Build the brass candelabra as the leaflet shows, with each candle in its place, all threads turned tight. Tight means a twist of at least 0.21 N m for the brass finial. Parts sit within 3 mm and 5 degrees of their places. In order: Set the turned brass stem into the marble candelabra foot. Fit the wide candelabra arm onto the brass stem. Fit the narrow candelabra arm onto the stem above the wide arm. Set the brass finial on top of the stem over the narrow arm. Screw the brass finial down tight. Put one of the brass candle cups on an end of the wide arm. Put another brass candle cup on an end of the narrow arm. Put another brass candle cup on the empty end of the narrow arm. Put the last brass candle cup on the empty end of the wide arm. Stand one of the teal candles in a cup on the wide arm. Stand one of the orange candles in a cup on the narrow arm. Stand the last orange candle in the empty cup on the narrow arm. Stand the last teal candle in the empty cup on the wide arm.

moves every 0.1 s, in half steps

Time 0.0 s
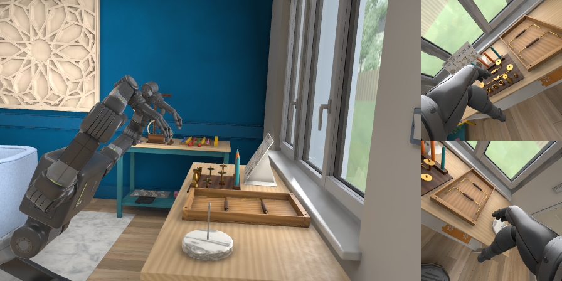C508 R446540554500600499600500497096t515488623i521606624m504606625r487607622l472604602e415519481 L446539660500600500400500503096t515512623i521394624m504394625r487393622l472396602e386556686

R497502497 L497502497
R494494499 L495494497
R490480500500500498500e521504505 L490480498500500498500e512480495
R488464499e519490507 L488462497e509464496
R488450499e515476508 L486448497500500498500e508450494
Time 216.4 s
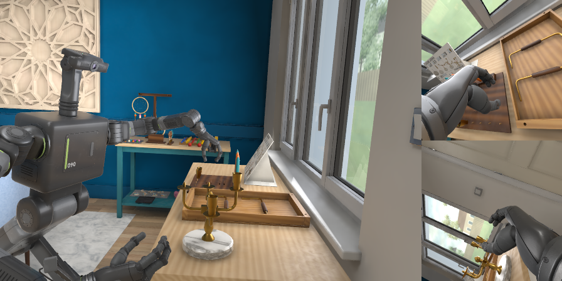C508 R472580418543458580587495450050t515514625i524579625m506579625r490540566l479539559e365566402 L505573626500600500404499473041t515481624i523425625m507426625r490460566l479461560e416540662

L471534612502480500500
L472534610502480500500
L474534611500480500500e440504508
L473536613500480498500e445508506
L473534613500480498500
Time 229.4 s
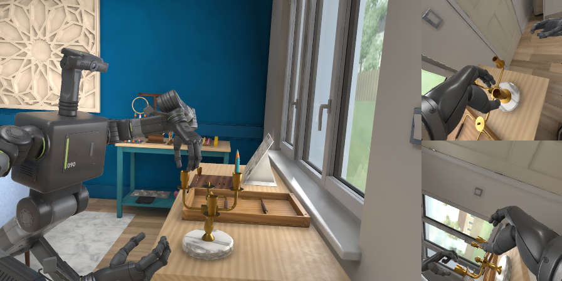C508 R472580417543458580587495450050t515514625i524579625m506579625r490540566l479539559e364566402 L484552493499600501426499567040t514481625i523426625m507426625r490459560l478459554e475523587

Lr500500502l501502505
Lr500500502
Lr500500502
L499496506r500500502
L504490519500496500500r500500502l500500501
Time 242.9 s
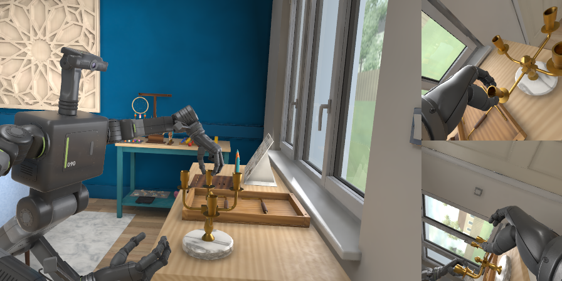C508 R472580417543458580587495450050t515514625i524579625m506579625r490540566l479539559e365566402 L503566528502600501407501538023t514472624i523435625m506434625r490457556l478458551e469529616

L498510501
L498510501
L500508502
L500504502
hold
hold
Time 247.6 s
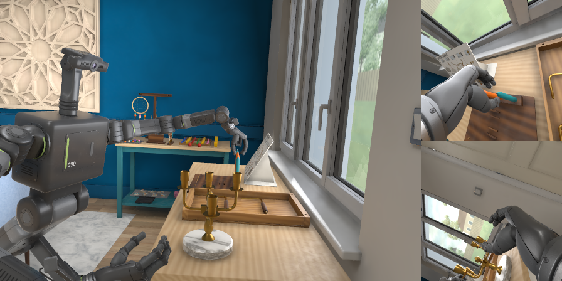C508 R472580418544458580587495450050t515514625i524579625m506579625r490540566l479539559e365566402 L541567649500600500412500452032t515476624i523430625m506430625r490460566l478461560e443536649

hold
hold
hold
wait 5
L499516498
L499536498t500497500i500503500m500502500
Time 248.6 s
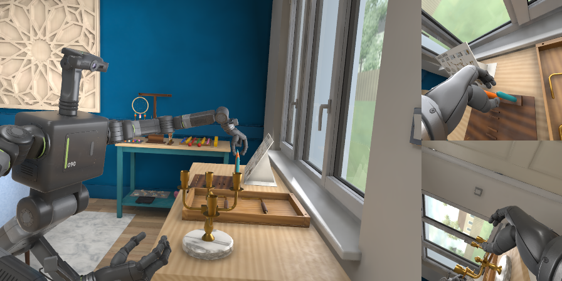C508 R472580418543458580587495450050t515514625i524579625m506579625r490540566l479539559e365566402 L541569649500600500412500452032t515476624i523430625m506430625r490460566l478461560e443536649

L498552500t500492500i500508500m500508500
L498552500t500488500i500512500m500512500
L498544500t500496500i500504500m500503500
L499532498t500495499i500503499m500502499r500500499l500500499
L498516500t501489497i499505498m500504498r500500497l501500497
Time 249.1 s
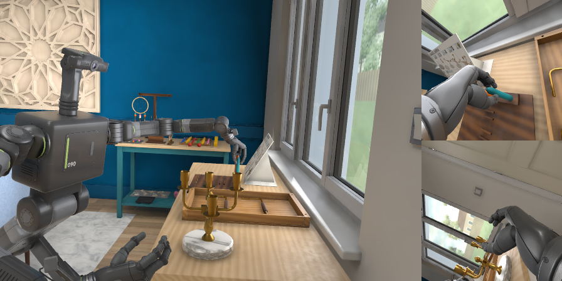C508 R472580418543458580587495450050t515514625i524579625m506579625r490540566l479539559e365566402 L541581649500600500412500452014t515467624i523439625m506438625r490460566l478461559e441539650

Lt502483495i499509498m500509497
L496498499i499508498r500500497l501499497
Lt501486495r500500497l501499497
Li499507497m500508497
Lr500500497l500500498
Lr500500497l500500498
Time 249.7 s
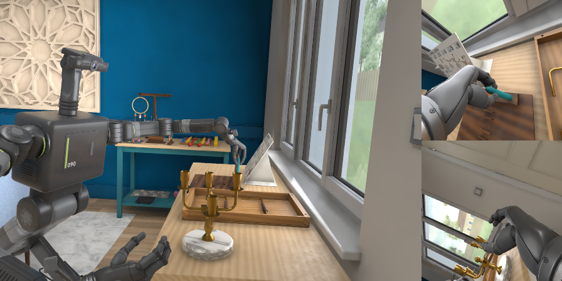C508 R472580418544458580587495450050t515514625i524579625m506579625r490540566l479539559e365566402 L541581649500600500412500452009t516465624i524442625m506439625r490460561l479460555e441539650

hold
Lr500499497l500499498
hold
hold
L498480500r499499499l500499499
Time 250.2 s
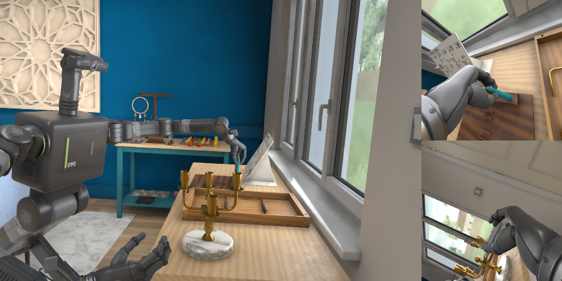C508 R472580418544458580587495450050t515514625i524579625m506579625r490540566l479539559e365566402 L541581649500600500412500452009t516465624i524442625m506439625r491459557l479459552e441539650

L498464500
L499450498
L496450493r500499499
L492454473500502498500
L487462450500506498500
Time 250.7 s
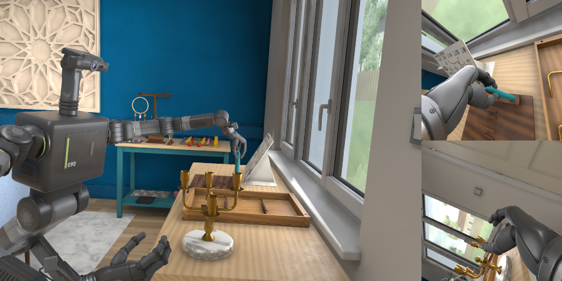C508 R472580418543458580587495450050t515514625i524579625m506579625r490540566l479539559e365566402 L541573648500600500412500452009t516465624i524442625m507439625r490458556l478458551e442537650

L482468420500512500500e504490499
L477468398500516500500e507488496
L476468385500520500500e510488492
L474470383500522500500
L474472383500524502500
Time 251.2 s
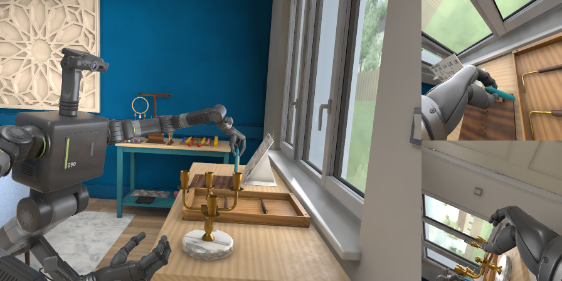C508 R472580418543458580587495450050t515514625i524579625m506579625r490540566l479539559e365566402 L536564623501600501406501465009t516465624i524442625m507439625r490457556l478458551e443535649

L474472383500524502500
L476472383500526500500
L476470385498528500500
L476470385498528500500e529480472
L476468385500528502500
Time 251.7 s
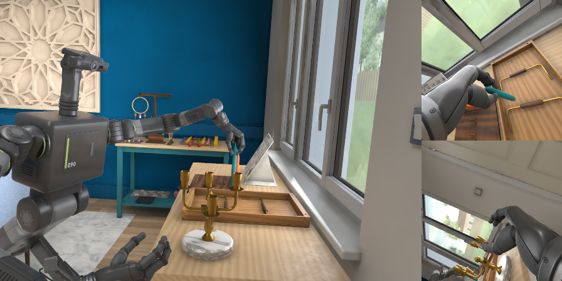C508 R472580418543458580587495450050t515514625i524579625m506579625r490540566l479539559e365566402 L531558594501600500401501487009t516465624i524442625m507439625r490457556l478458551e450532643

L476468385500528500500
L476468383500526500500
L476470385498524500500
L477472388500522500500
L478474394500518500500e534472444
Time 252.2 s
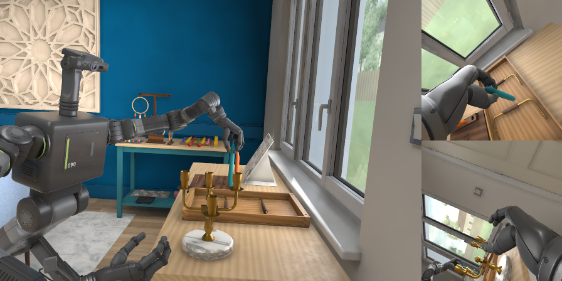C508 R472580418543458580587495450050t515514625i524579625m506579625r490540566l479539559e364566402 L526551565501600500400501509009t516465624i524442625m507439625r490457556l478458551e460528631

L479478405500516500500e529472445
L483482432498510500500e519482461
L489490460498506500500
L495494485
hold
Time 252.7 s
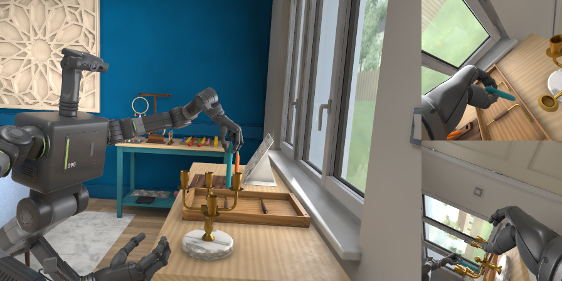C508 R472580418543458580587495450050t515514625i524579625m506579625r490540566l479539559e364566402 L523548549501600500401501517009t516465624i524442625m507439625r490457556l478458551e465524622

L498498501
hold
hold
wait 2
L499498504
hold
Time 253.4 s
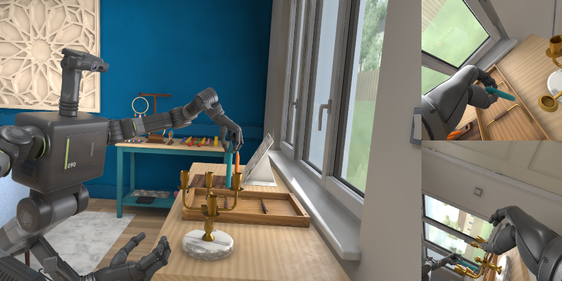C508 R472580418543458580587495450050t515514625i524579625m506579625r490540566l479539559e364566402 L523548550501600500401501517009t516465624i524442625m507439625r490457556l478458551e465524622

hold
L500498502
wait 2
B501503496
B502510482
Lt500486495i499506498m499509496 B505520464
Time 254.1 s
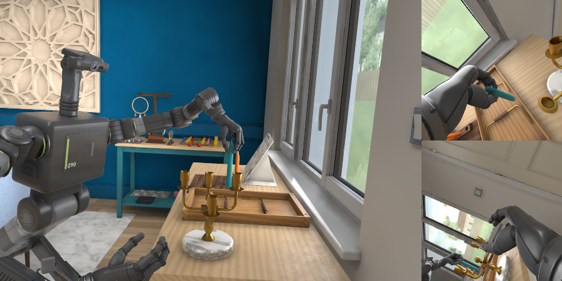C508 R471580416545458579586495449050t515514625i524579625m506579625r490540566l479539559e363566403 L524548547501600500402501519009t516465624i524442625m507439625r490457556l478458551e467524622

B508529448
B510534440
B510535437
B509532441
B507525454
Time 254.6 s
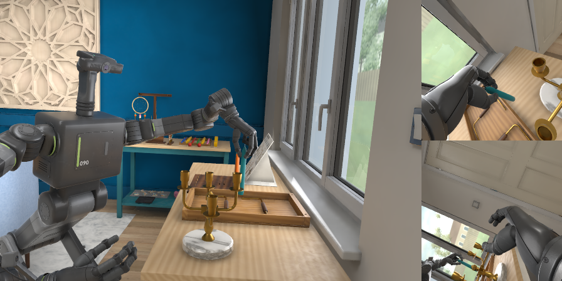C508 R455580410561459568573495432050t515514625i524579625m506579625r490540566l479539559e346566419 L535548528500600499408500539009t516464623i524442625m506440625r490457556l478458551e494524611

B505516471
B502506488
hold
hold
hold
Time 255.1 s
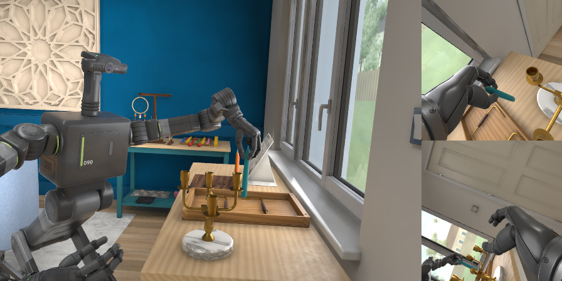C508 R450580408564458565569495428050t515514625i524579625m506579625r490540566l479539559e342566424 L536548521501600500410501544009t516464623i524442625m506440625r490457556l478458551e500524607

hold
hold
hold
hold
L483486494500502500500
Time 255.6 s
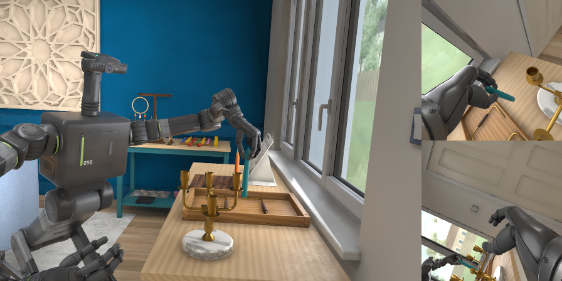C508 R451580409564458565569495428050t515514625i524579625m506579625r490540566l479539559e343566424 L536548521501600500410501544009t516464623i524442625m506440625r490457556l478458551e500524607

L464474485500504500500
L443460470500510500500
L429452461500514500500
L424448449500516500500
L426450441500520500500e496464446
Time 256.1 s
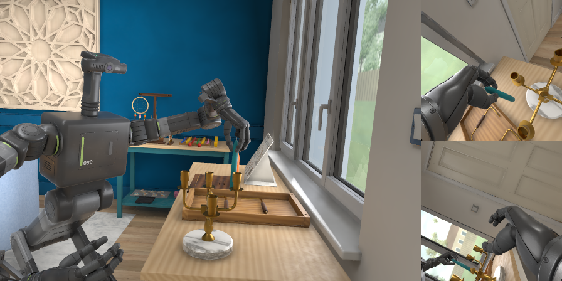C508 R450580409564458565569495428050t515514625i524579625m506579625r490540566l479539559e343566424 L525540515500600500413501550009t516464623i524442625m506440625r490457556l478458551e500519600

L436454433500522500500e494464437
L444460425500522500500e493470433
L457466414500522500500e492478422
L465468405500524500500e486474412
L474474401500522502500
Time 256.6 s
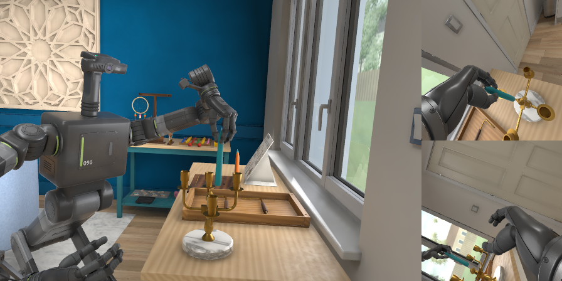C508 R450580409564458565569495428050t515514625i524579625m506579625r490540566l479539559e343566423 L511530495501600500424500565009t516464623i524442625m506440625r490457556l478458551e499511582

L479474398498520500500
L484480404498516500500
L488482413498514500500
L490488428500510500500
L493492443500508500500
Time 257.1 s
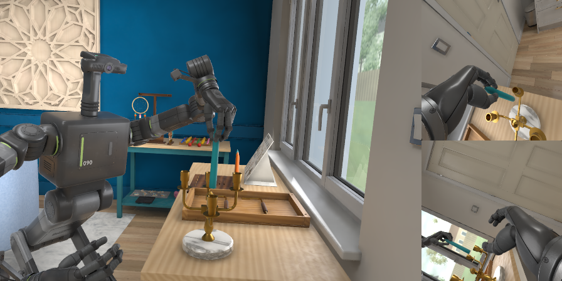C508 R450580408564458565569495428050t515514625i524579625m506579625r490540566l479539559e342566424 L507525469500600501436499576009t516464623i524442625m506440625r490457556l478458551e492508560

L494496457498506500500
L497500470
L498504483498502500500
L498504491
L499502498t499487496
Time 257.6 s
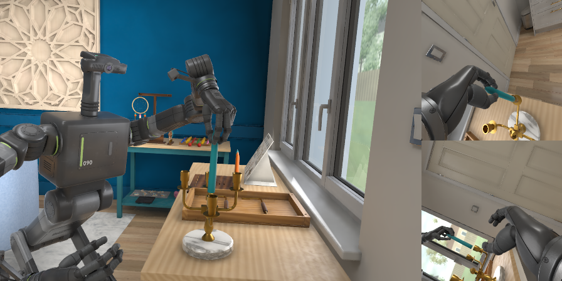C508 R450580408564458565569495428050t515514625i524579625m506579625r490540566l479539559e342566424 L506526461500600500438500579009t516464623i524442625m506440625r490457556l478458551e489509553

hold
hold
L499498504
hold
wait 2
L499500504
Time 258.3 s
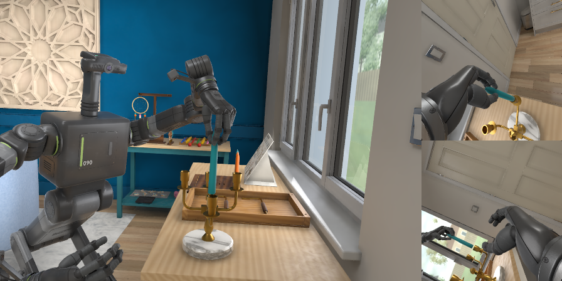C508 R450580408564458565569495428050t515514625i524579625m506579625r490540566l479539559e342566424 L506526461500600500438500578009t515464624i524442624m506440625r490457556l478458551e489509553

L499504506499500498500
L501508506
L501510506
L499510504
L499510504
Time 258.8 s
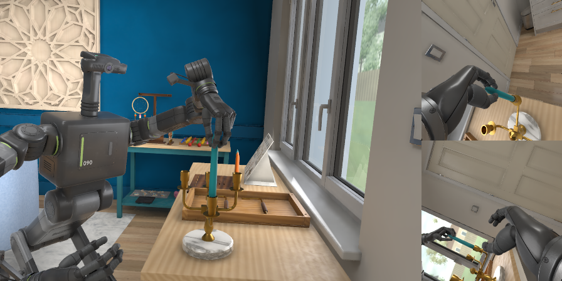C508 R450580408564458565569495428050t515514625i524579625m506579625r490540566l479539559e342566424 L506529461501600499438501579009t515464624i524442624m506440625r490457556l478458551e490510554

L499510504e501498504
L499510504e501500502
L499508504
L500508502
L500510502
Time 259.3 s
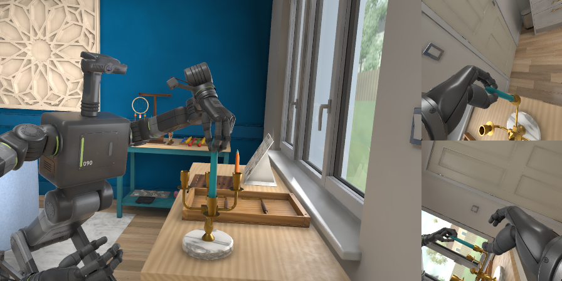C508 R450580408564458565569495428050t515514625i524579625m506579625r490540566l479539559e342566423 L506532461501600499438501578009t515464624i524442624m506440625r490457556l478458551e491511555

L499512504
L499512504
L499510504
L500510502
L499508504
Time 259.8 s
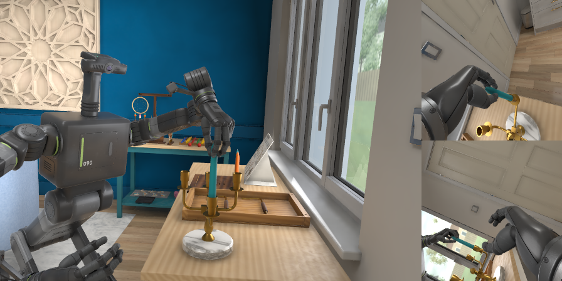C508 R450580408564458565569495428050t515514625i524579625m506579625r490540566l479539559e342566423 L506535461501600499438501578009t515464624i524442624m506440625r490457556l478458551e492513556

L501504504
L501500504
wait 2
Lt500492497i499503499m500505497
L500496502t500499500i500501500m500501500
L500492502t500501500i500499500m500499500
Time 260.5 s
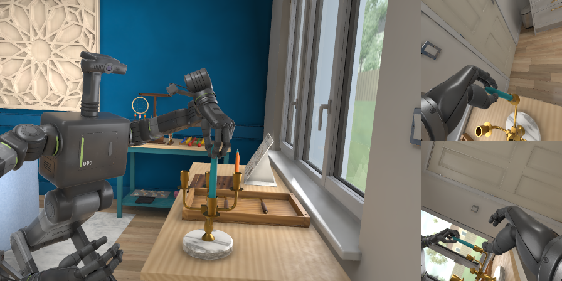C508 R450580408564458565569495428050t515514625i524579625m506579625r490540566l479539559e342566423 L506536461501600499438501578010t515465624i524442625m506439624r490457556l478458551e492513556

L499486504t500501500i500498500m500498500
L499472504t500502500i500498500m500498500
L499458504t500502500i500497500m500497500
L497452503t500509500i500492500m500492500r500502502l500501502
L497454503i500491500m500493500r500502506l500501503
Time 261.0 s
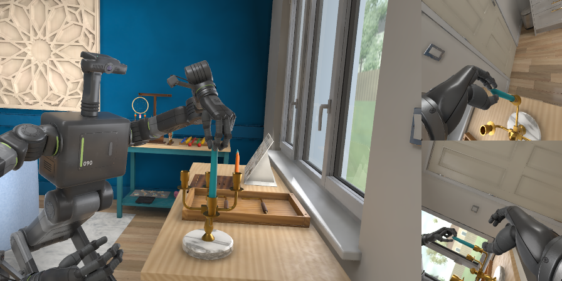C508 R450580408564458565569495428050t515514625i524579625m506579625r490540566l479539559e342566423 L506529461501600499438501579019t515469624i524437625m506434625r490458556l478459551e490510555

L500458502t500507500r500500505l501503504
L501468502r500500503l501501505
L499480504r500500502l500500503
Lr500500502l500500503
L499496504m501500500r500500502
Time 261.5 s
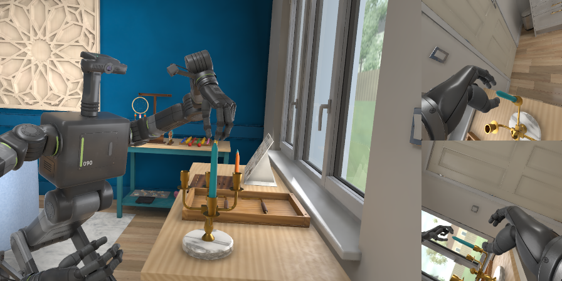C508 R450580408564458565569495428050t515514625i524579625m506579625r490540566l479539559e342566423 L506523461501600499438501578031t515476624i524430625m506430625r490459562l478460557e488507553

Lr500500502l500500502
Lr500500502
hold
L501498504r500501501
L511492515500496500500r500501501
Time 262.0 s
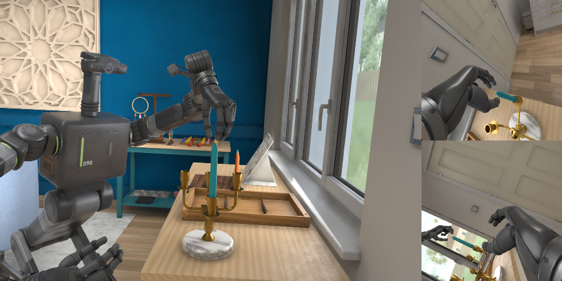C508 R450580408564458565569495428050t515514625i524579625m506579625r490540566l479539559e342566423 L506522461501600499438501579031t515476624i524430625m507430625r490459565l478461559e488507553

L524484528500492500500e503488515
L539484554500484500500
L546490577500478500500
L551502598500474500500
L548506608500474500500
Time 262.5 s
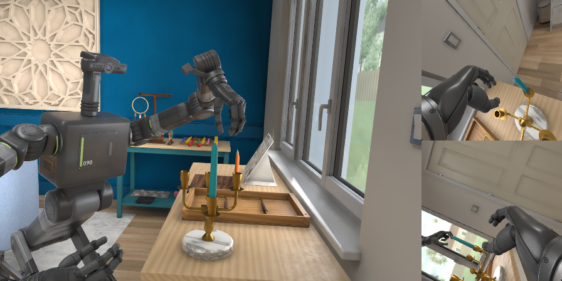C508 R450580408564458565569495428050t515514625i524579625m506579625r490540566l479539559e342566423 L516521478501600499426501567031t515476624i524430625m507430625r490460566l478461559e492506564

L543510613500474500500e530508591
L539512614500474500500e523506594
L534512615500476500500
L532516618502476500500
L530516618501476502500
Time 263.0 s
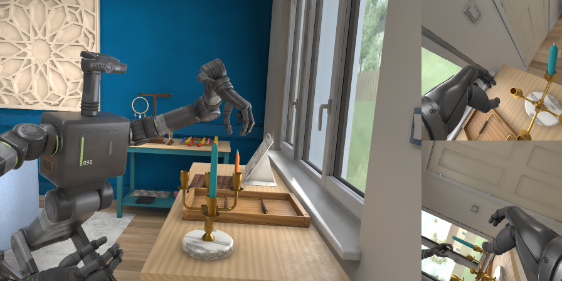C508 R450580409564458565569495428050t515514625i524579625m506579625r490540566l479539559e343566424 L525525506501600500413501550031t515476624i524430625m507430625r490460566l478461559e498510588

L528518618501476502500
L524518617500478500500
L521518618500478500500e492524593
L519518620500478500500e487524591
L517518617502478500500e481524588
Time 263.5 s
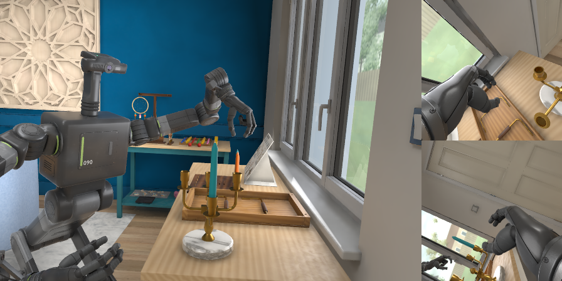C508 R450580409564458565569495428050t515514625i524579625m506579625r490540566l479539559e343566424 L530530535501600499405501532031t515476624i524430625m507430625r490460566l478461559e497516611

L517520619502478500500
L517520619500478500500
L515522619500478500500
L513522618502478500500
L514522616502480500500
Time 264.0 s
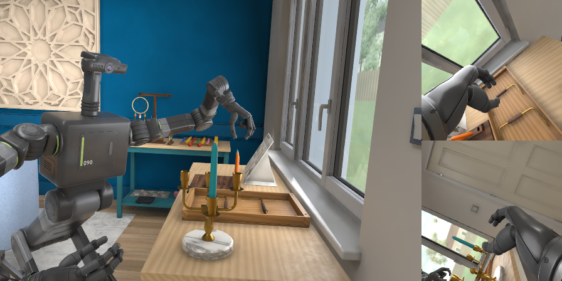C508 R450580409564458565569495428050t515514625i524579625m506579625r490540566l479539559e343566424 L534535564501600500401501513031t515476624i524430625m507430625r490460566l478461559e490525632

L512524616500480502500
L512524616500480500500
L509522617500478500500
L509524617502480500500
L509524617502480500500
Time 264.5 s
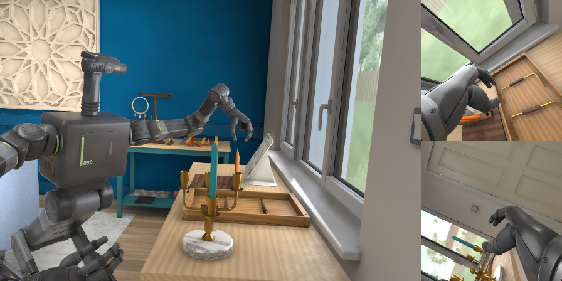C508 R450580409564458565569495428050t515514625i524579625m506579625r490540566l479539559e343566424 L537542594500600500400500496031t515476624i524430625m507430625r490460566l478461559e479535648

L508526615500480500500
L507526617500478500500
L507528617500478500500
L508528615500480500500e451534532
Re496504499 L508530615500480500500e455536526
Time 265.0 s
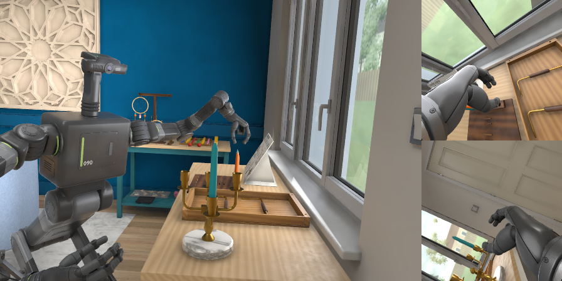C508 R450580409564458565569495428050t515514625i524579625m506579625r490540566l479539559e343566423 L539550623500600499402500478031t515476624i524430625m507430625r490460566l478461559e465543659

L508530615502480500500e456532520
L506530612502480500500e458524521
L506534612500480500500e459520519
L507538609500480500500e461522516
L509536603500480498500
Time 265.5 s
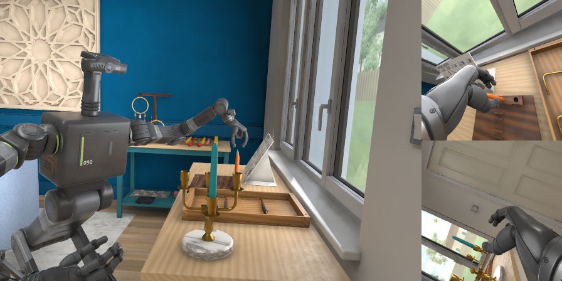C508 R450580409564458565569495428050t515514625i524579625m506579625r490540566l479539559e343566424 L541558651500600499408499461031t515476624i524430625m507430625r490460566l478461559e455550663

L508534586502482499500
L505530573502484500500
L504524552502488500500
L504520536
L501516521500496498500
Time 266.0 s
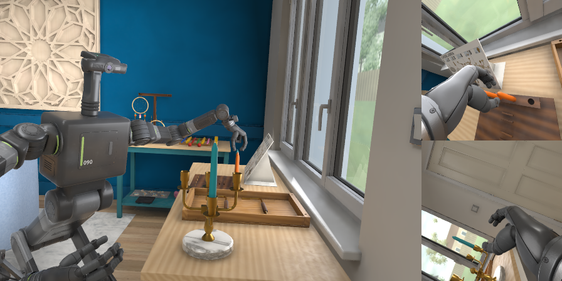C508 R450580409564458565569495428050t515514625i524579625m506579625r490540566l479539559e343566424 L542566666500600500412500452031t515476624i524430625m507430625r490460566l478461559e451551665

L499512512
L499506504
L500502500
hold
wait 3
L499496498
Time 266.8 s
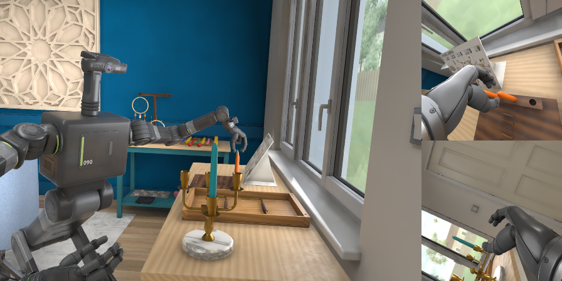C508 R450580409564458565569495428050t515514625i524579625m506579625r490540566l479539559e343566424 L542567667500600500413500451031t515476624i524430625m507430625r490460566l478461559e450552665

L497496495
hold
hold
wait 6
L500516498
L500536498t500498500i499501500m500502500e489512502
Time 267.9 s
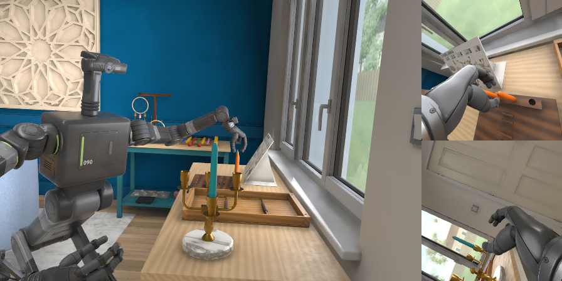C508 R450580409564458565569495428050t515514625i524579625m506579625r490540566l479539559e343566424 L542568667500600500413500451031t515476624i524430625m507430625r490460566l478461559e449552665

L500552500t500492500i499507500m500508500e485516503
L500552500t500489500i500510500m500511500e485516503
L498544500t500490500i500510500m500510500
L499532498t500498500i499500500m499501500l501500500
L499518498t501494498i499501500m499502499r500500498l501500499
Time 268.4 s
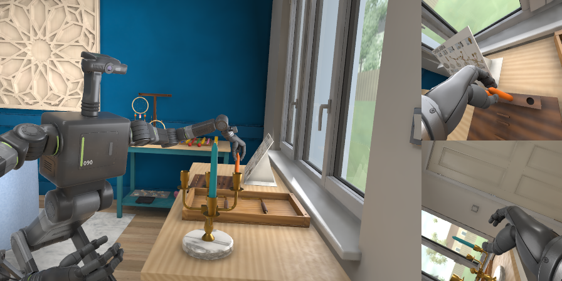C508 R450580409564458565569495428050t515514625i524579625m506579625r490540566l479539559e343566424 L542580666500600500413500452013t515467625i524439625m507440625r490460566l478460559e446555666

Lt501488496i499504499m499504498r500500497l501500497
Lt501488496i499506498m500506497
Lt501488496i499508497m500507497r500500497
Li499508497r500500497l500500498
Lt501488496l500500498
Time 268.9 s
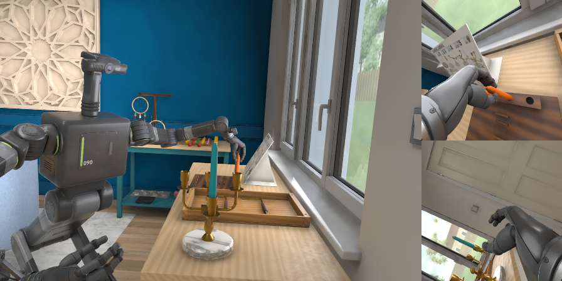C508 R450580409564458565569495428050t515514625i524579625m506579625r490540566l479539559e343566424 L542581667500600500413500451010t515465623i524439625m506441624r490460562l479460556e446555666

Li499508498r500500497l500499498
Lt501487496l500499498
Lr500499497l500499498
Ll500499498
hold
L500488498r499499499l500499498
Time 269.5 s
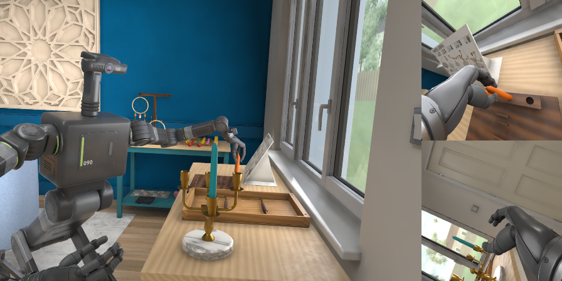C508 R450580409564458565569495428050t515514625i524579625m506579625r490540566l479539559e343566424 L542581667500600500413500451009t515464624i524439625m506441624r490459557l478459552e446555666

L500472498
L500458498
L499452498r500499499
L498454483
L495456462500504500500
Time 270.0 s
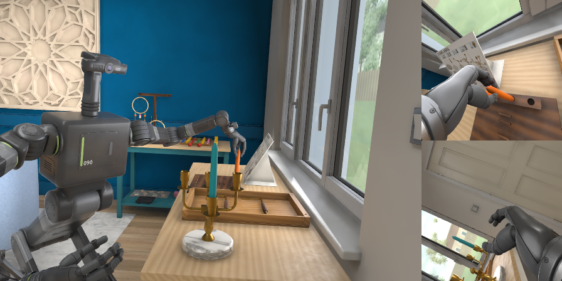C508 R450580409564458565569495428050t515514625i524579625m506579625r490540566l479539559e343566424 L542574666500600500413500451009t515464624i524439625m506441624r490458556l478458551e448553666

L493458435500508500500
L490458411500514500500e520496492
L490458395500516500500e531490489
L487458390500518500500e534486487
L487460388500520502500e536484486
